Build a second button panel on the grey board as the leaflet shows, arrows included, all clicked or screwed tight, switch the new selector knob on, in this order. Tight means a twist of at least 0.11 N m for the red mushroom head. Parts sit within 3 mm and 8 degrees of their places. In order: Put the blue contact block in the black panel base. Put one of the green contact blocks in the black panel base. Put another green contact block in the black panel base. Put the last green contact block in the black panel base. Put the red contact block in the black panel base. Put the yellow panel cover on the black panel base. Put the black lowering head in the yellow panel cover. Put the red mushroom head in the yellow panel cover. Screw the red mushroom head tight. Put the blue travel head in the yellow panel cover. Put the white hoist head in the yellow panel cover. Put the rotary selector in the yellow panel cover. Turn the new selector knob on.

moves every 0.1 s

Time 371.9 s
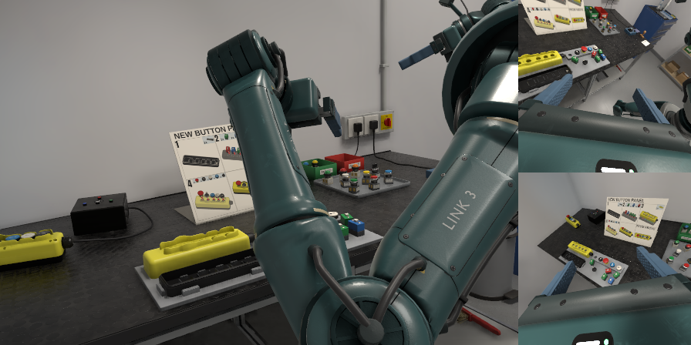C514 R582509516416544531535501594110e687532505 L512530415532550581595488470110e513553318

hold
B501498499
B505493496
B511487492
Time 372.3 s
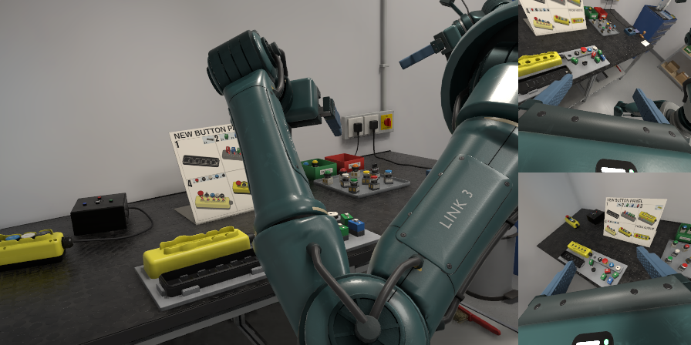C514 R584509517416544532536501593110e688532506 L512530417533550580594488469110e513553320

B516480488
B520474485
B523469483
B526466481
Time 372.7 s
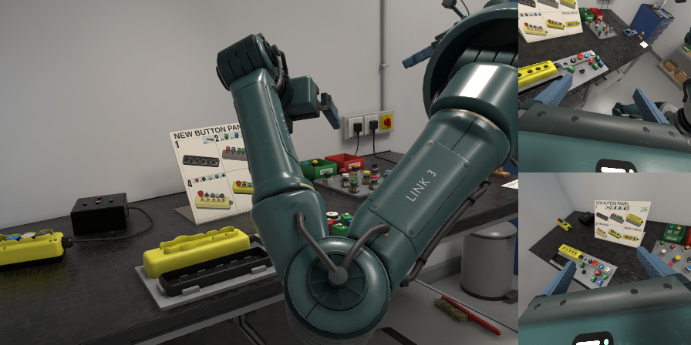C514 R591509533417544536540501592110e694532515 L516530437536550579593488465110e512553337

B527464480
B528464479
B527465480
B525468481
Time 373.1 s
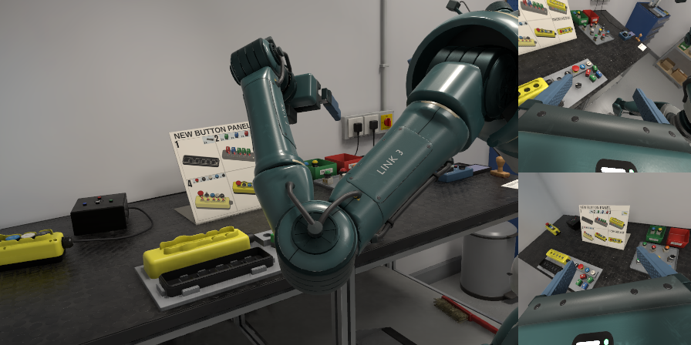C514 R602509554420544541545501589110e704532529 L521530462541550576591488459110e511553362

B522472483
B518477486
B513482490
B509488493
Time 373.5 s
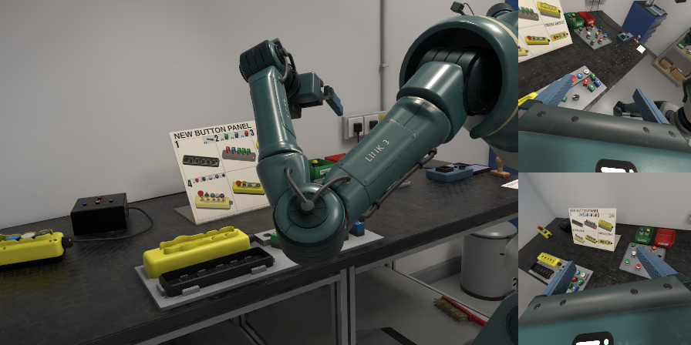C514 R610509566421544543549501587110e711532538 L525530477544550575589488456110e511553379

hold
hold
hold
hold
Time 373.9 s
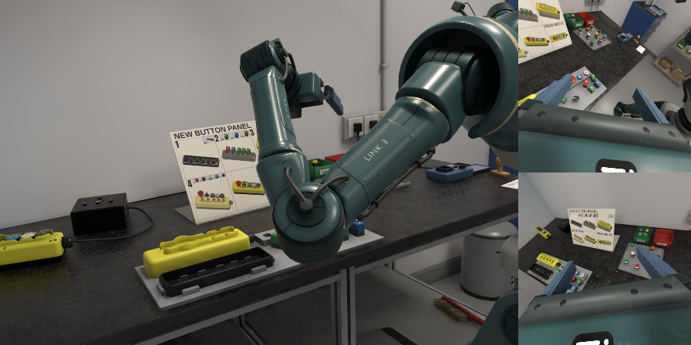C514 R610509566421544544549501587110e712532539 L525530477544550575589488456110e511553382

hold
hold
hold
L504508505496498500460
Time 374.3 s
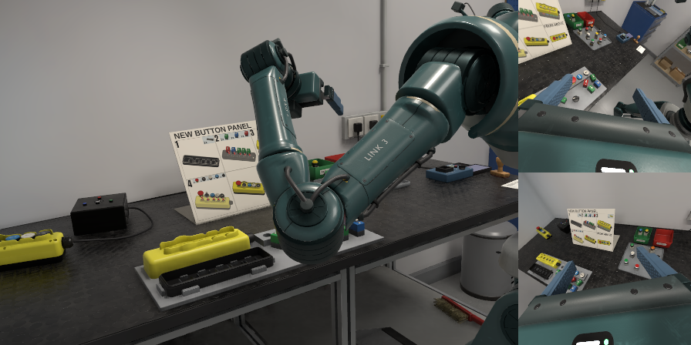C514 R610509566421544544549501587110e712532539 L525530478544550575589488456110e511553382

L508517511492496500460
L512525517489493500460
L514530521487491500460
L515533522485490500460e483484515
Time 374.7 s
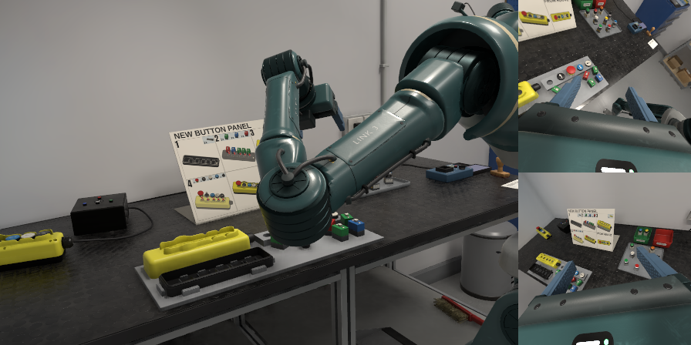C514 R610509566422544544549501587110e712532539 L531541485536563569593481469077e507546382

L515534522485489500460e485496527
L516534522486488500466e489509538
L517534522486488501500
L516534522486488502500
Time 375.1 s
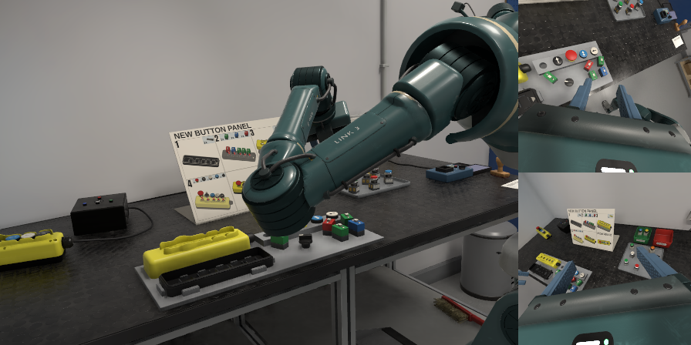C514 R610509566422544544549501587110e712532539 L537556495524577559597478489041e503549397

L515533523487487502500
L516533522488487502500
L516533522488486503500
L516533522488486504500
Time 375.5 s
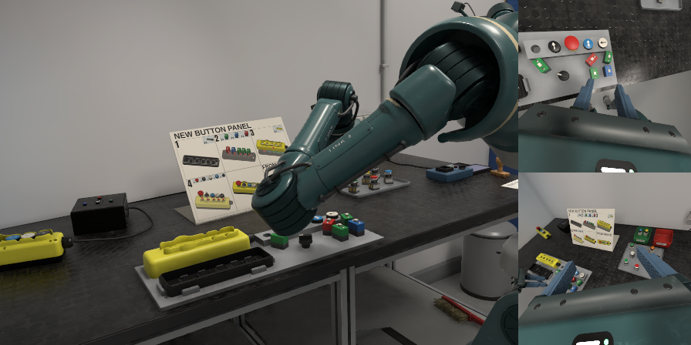C514 R610509566422544544549501587110e712532539 L544570504510587548598482513038e505557417

L516532522489486504500
L516532521490486504500
L515532521490486505500e517508539
L515533521490485505500e511496539
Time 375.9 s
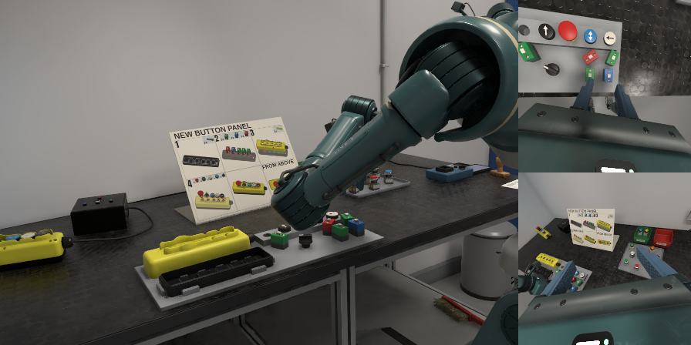C514 R610509566422544544549501587110e712532539 L551584513495594534593492535038e513563435

L515534520492486505500e506488537
L510533514495490504500e503490525
L506529508497494502500e505499511
L502517502
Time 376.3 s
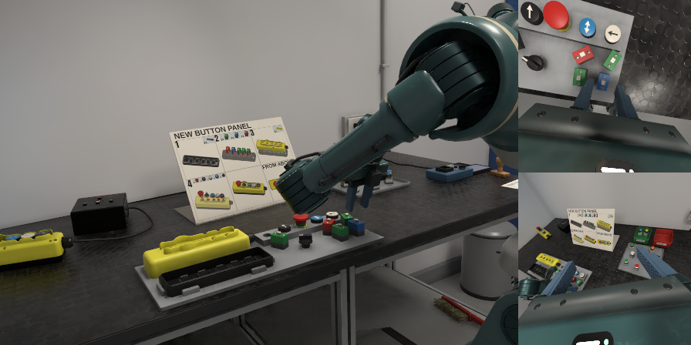C514 R610509566422544544549501587110e712532539 L555597518486595526588500548038e516559447

L501506500
hold
hold
hold
L498507501500500501500
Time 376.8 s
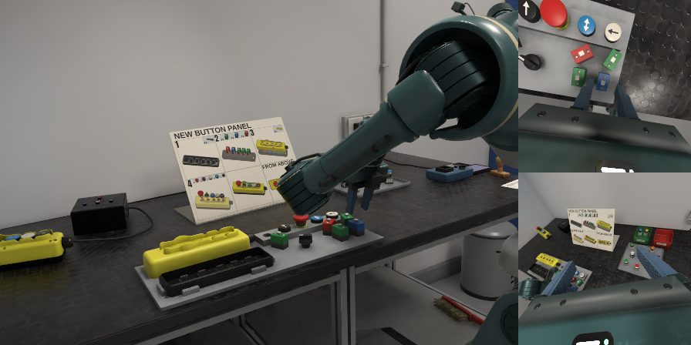C514 R610509566421544544549501587110e712532539 L554597518486595526588500547038e516560446

L496514502501500501500
L497519502
L499521500
L500520500
